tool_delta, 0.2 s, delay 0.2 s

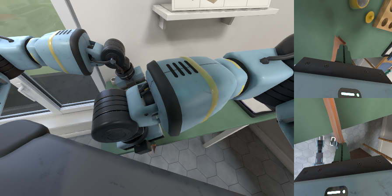R 14 345 100, 33 94 7, 92 -34 21, 2. L -35 345 322, 33 94 7, 92 -34 20, 2. Base. Head 15 50. Camera 494, 0 77 64, 100 0 0

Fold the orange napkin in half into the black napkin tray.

R500500500500500500498 L500500500500500500499 B506488500 E501500
